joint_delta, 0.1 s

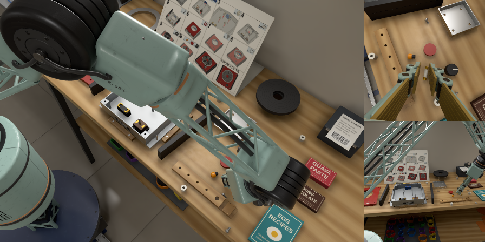R joints 113 47 88 24 62 42, -167 -779 45, 42 7 -91, 19 -98 0, 22. Torso joints 75. Base. Camera -534 -585 947, 54 -6 -84, -12 -99 0

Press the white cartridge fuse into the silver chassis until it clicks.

R500493497497509505500 B500500500
